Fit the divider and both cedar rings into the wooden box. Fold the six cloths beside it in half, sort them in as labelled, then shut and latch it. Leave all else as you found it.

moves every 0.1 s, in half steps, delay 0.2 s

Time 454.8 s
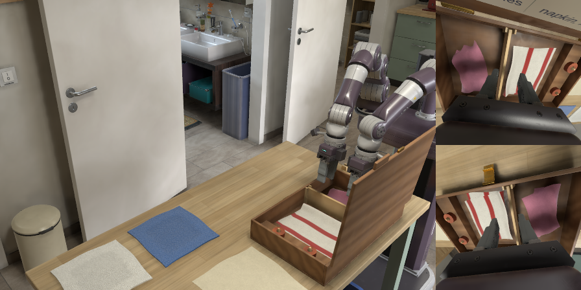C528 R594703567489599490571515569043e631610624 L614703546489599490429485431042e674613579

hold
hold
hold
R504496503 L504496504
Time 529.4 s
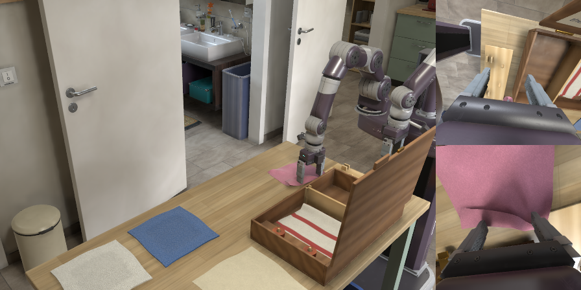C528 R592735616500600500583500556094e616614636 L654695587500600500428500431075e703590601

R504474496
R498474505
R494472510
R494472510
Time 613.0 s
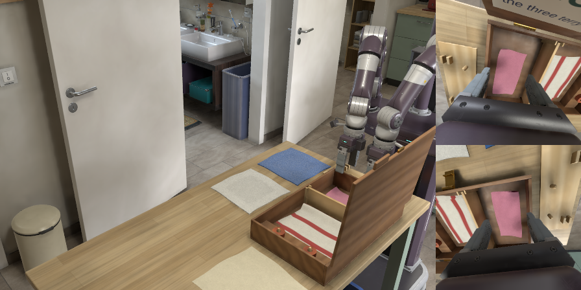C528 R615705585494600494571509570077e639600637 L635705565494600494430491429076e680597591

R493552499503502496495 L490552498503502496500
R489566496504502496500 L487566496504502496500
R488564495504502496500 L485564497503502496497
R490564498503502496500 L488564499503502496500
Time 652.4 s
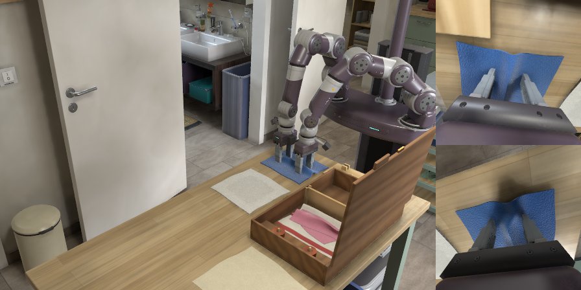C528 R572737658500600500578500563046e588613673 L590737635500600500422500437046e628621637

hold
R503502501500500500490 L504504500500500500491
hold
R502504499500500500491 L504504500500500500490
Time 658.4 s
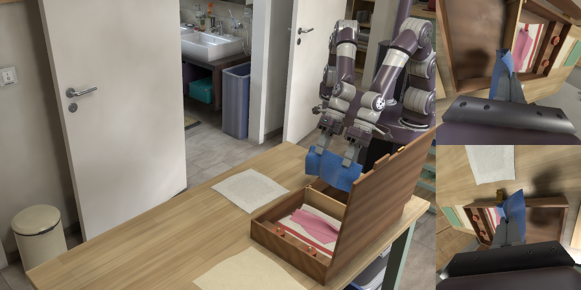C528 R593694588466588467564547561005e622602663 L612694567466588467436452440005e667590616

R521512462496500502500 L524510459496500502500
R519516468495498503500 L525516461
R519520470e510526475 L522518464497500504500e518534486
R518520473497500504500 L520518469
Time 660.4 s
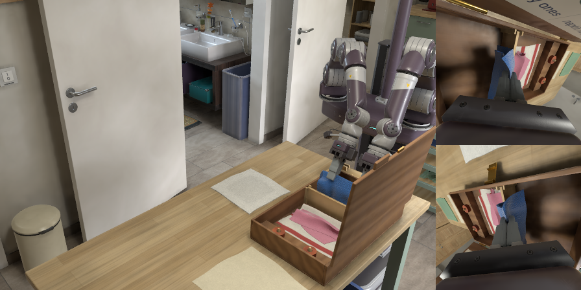C528 R600709572463586464562551560005e626617649 L620708551464586463438448441005e666602604

R496506500 L497506499498500501500
R495516498498500501500 L494514496
R494522496497500504500 L493518495496500502500
R495522498 L494522496
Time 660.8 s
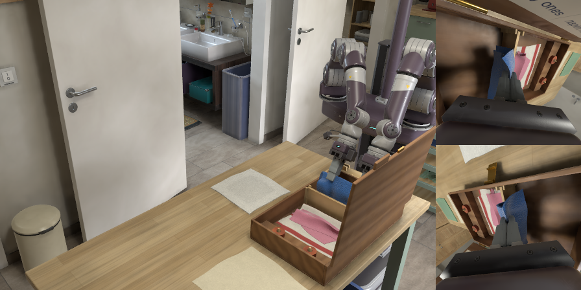C528 R599710571463586464562551560005e625619648 L619710550463585463438448441005e666604604

R499522503 L498520501
R504522507 L504520507
R508520512501500497500 L510518511502500499500
R512518514504500496500 L513516513504498496500
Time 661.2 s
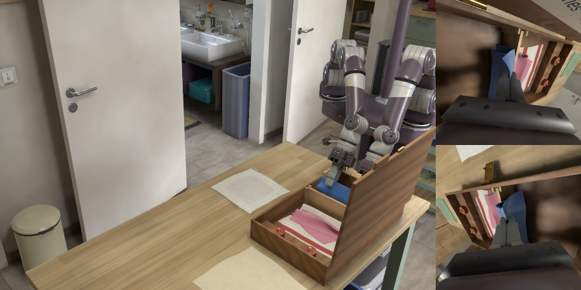C528 R599716571462585463561553559005e626623646 L619715550463585462438447442005e666610604

R515516517506500495500 L515516517506498495500
R516514519506500495500 L516514519505500493500
R517512520505500493500 L519512520505500493500
R517512520507500492500 L519512520505500493500
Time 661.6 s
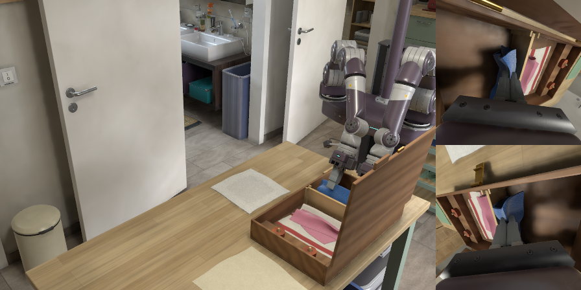C528 R602720574465588467563548561005e626623646 L622719553466588466437452439005e665610603

R517512520507500492500 L516512519508500494500
R516512519507500492500 L516512519508500494500
R515514517508500494500 L515514517507500492500
R516514519508500494500 L516514519507500492500
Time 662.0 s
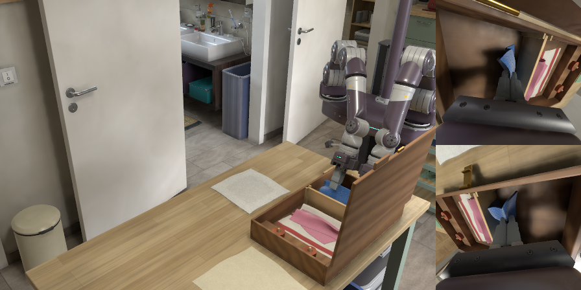C528 R605722577470591471566542563005e626623646 L625722556470591470435458437005e664609601

R516512519505500493500 L516514519507500492500
R515512517507500492500 L516514519505498493500
R515514517507500492500 L516516519505500493500
R516516519507500492500 L515516517507500492500
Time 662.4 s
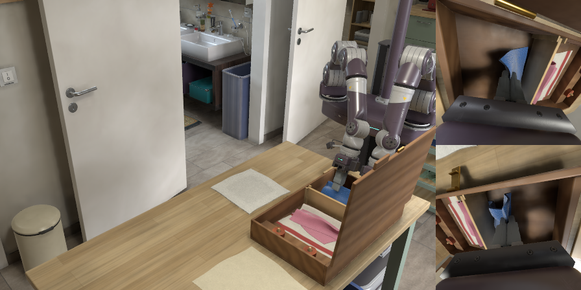C528 R609725580475593475567536565005e627623645 L629725560475593474433465435005e662609599

R515516517507500492500 L515516517507500492500
R514514515507500492500 L515516517507500492500
R513514516507500492500 L515514517507500492500
R514514518507500492500 L515514517507500492500
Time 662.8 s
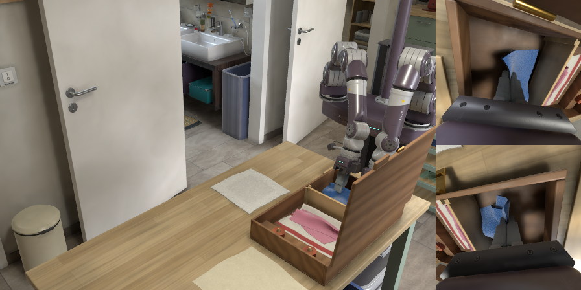C528 R612729583480596480569529566005e627624644 L632728562480596479431471434005e660609596

R513514516507500492500 L513514516508500494500
R512512514506500495500 L513514516506500495500
R507506510 L510510511504498496500
R504502507501500497500
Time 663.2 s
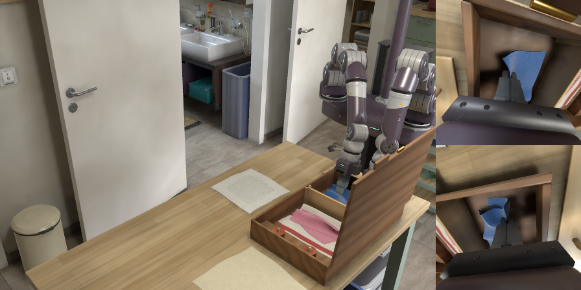C528 R614732586484597484570522567005e627625643 L634732565485598484430478432005e657610593

R502498504501500497500
R500498504
hold
hold
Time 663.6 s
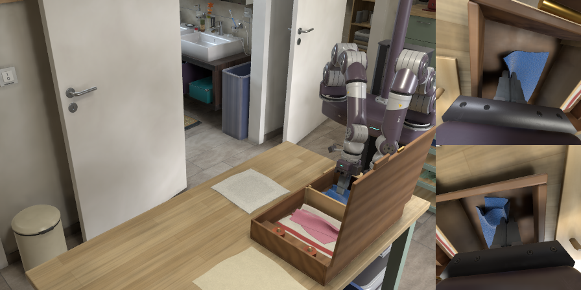C528 R615732586485598485571521568005e627625643 L635732565486598485430479432005e657610592

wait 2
R499498503500500500510 L502500504497500499510
R500500504500500500514 L503500505496500497514
L501498506496500496500
R502498504 L501498506
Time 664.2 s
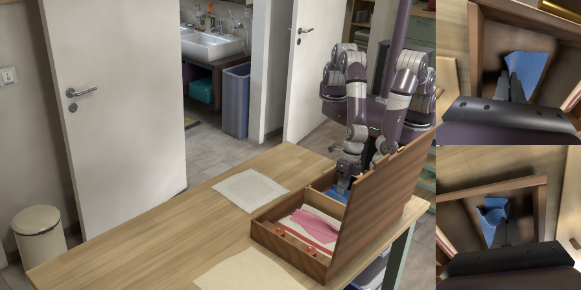C528 R615732586485598485571521568019e626625643 L635732565486598484430479432019e657610593

L502498504496500497500
hold
hold
Le500500500
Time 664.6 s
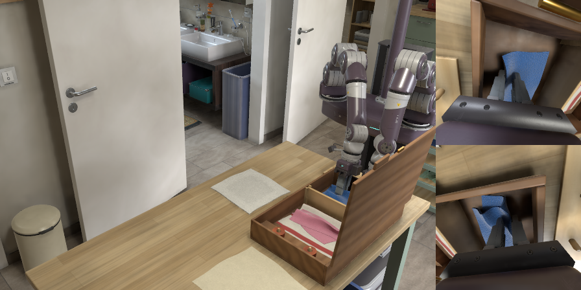C528 R615733586485598485571521568019e627625643 L635732565488598482429479432019e657610595

Le500502500
Le511508512
R502496504502500499500e500498500 Le514508515
R504492507504500496500 L505494509504500496500
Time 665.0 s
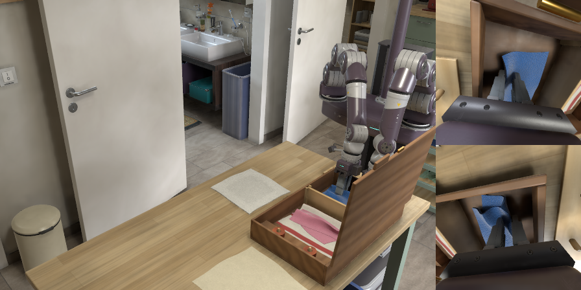C528 R615733586485598485571521568019e627625643 L635732565488598482429479432019e658611596

R508490512507500492500 L510488511509500491500
R508482512509500491500 L510482511511500490500
R508476512511500490500 L508476512512500494500
R505466506507500492500 L505468509510500497500
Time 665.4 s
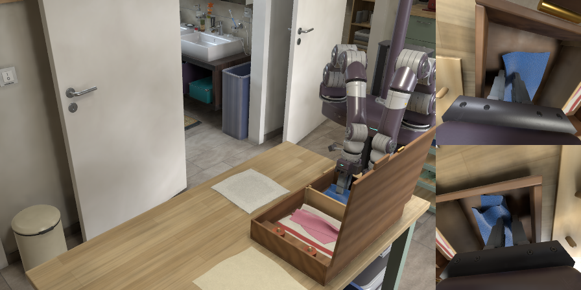C528 R616731588489599489571516568019e626624643 L636731567492599486429485432019e659609597

R502462504504500496500 L500462504507500496500
R498460501503500496500 L498460501505500497500
R496460500503500496517 L496458500504500498517
R493456499 L493456499
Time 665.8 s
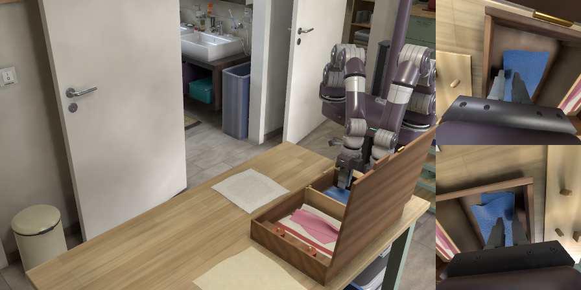C528 R617724588494600494572509569019e625620645 L637724568495600493428491431019e661605598

R490452498498500501515 L489452496498500501530
R489448496 L489450496
R489450496499500503515 L490450498499500503515
R489450496499500503500 L489450496499500503500
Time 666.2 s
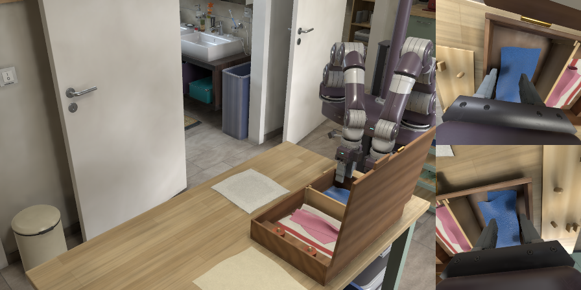C528 R615715587494600494572508569050e624615647 L635715567495600493428491431050e664600602

R489454496497500504500 L491454496496500502500
R493472499 L493472499498500501500
hold
hold
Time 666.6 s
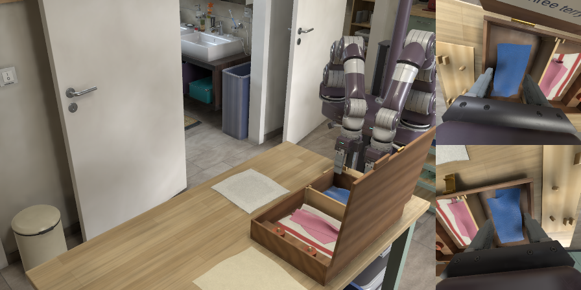C528 R613706586492599492572511569065e624612650 L633705565493599492428489431065e666596606

hold
hold
R500498504
R499498507 L500498504
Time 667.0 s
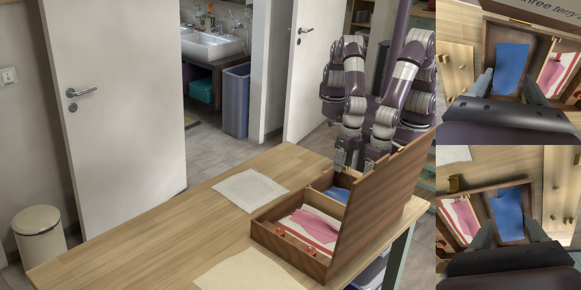C528 R613705586492599493572511569065e624612650 L633705565493599492428490431065e666596606

L498498505
hold
hold
R499500503500502500495
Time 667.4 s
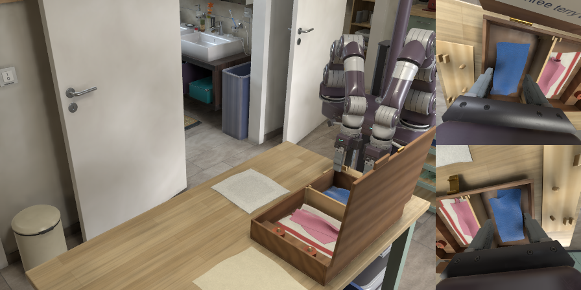C528 R613705586492599492572511569065e624611650 L633705566493599492428490431065e666596606

R497502504499512498500 L499504503
R496504504501524497494 L496512502502500499503
R494506505501532497500 L494516501
R491508505499534498494 L491516500501500497500
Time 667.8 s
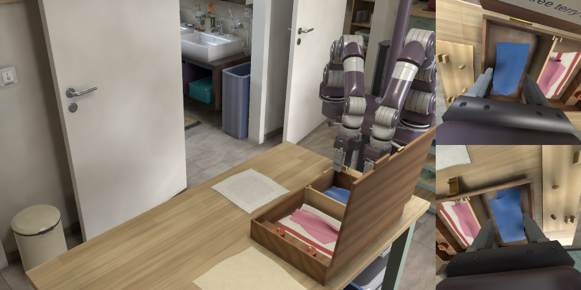C528 R612706586493600493578510562054e624612649 L632706566494600493428490431068e665597605

R492508506499532498500 L494516501
R494508505499532498494 L495514503
R494506505501532497500 L495514503502500499500
R494508505501532497494 L494514501502500499503
